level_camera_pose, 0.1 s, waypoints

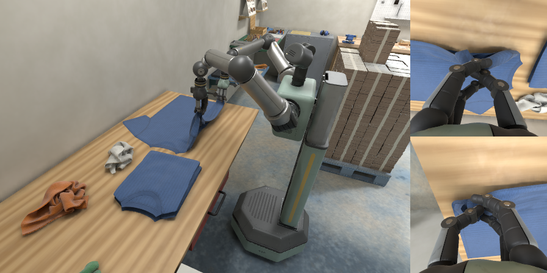R 146 692 1520, -1 100 -5, -39 -6 -92, 0, tips 0 1 139, 23 -4 140, 0 17 148, -23 7 145. L -7 599 1147, 1 100 2, -39 3 -92, 0, tips 0 -8 140, 23 14 139, 0 -21 152, -23 14 139. Base. Camera 1635, 2 55 83, 100 -3 0
R536673630499600495461494408000t500500500i500500500m500500500r500500500 L498650537501600502461503408000t500500500i500500500m500500500r500500500 B500500500

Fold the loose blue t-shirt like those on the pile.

R532673632498600495462494408000t500516489m500477490r500488494 L494650538502600502461503408000t500483487i500499500m500538484 B482499501
